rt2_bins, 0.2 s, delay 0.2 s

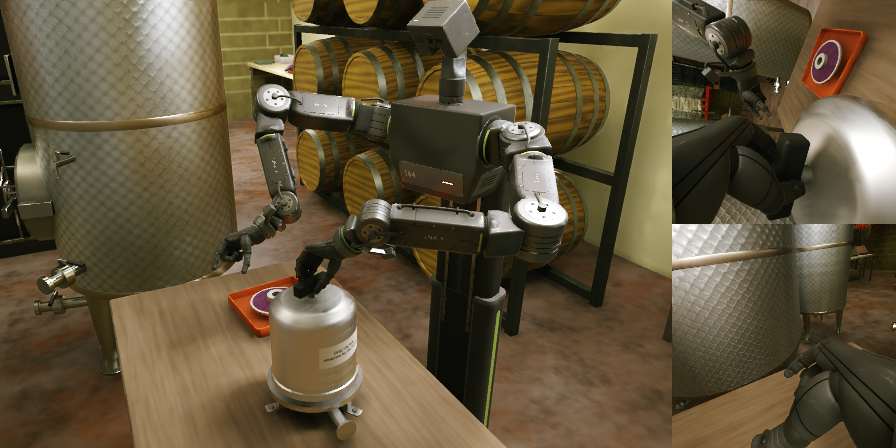R 596 -231 234, 65 34 -68, 46 -89 0, 45, tips 12 0 105, 12 78 106, 5 37 62, -8 34 55, -18 32 50. L 569 34 276, 51 -13 -85, 21 98 -2, 16, tips 15 -25 104, 14 -54 105, 3 -53 105, -9 -51 101, -23 -50 91. Camera 1204 744 802, -65 -66 -38, -71 71 -1

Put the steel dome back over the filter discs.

0 128 128 128 128 128 128 112 128 128 128 128 128 128 128 128 128 128 128 128 128 128 128 128 128 128 128 128 128 188 128 130 128 128 126 128 128 126 128 128 127 128 128 126 128
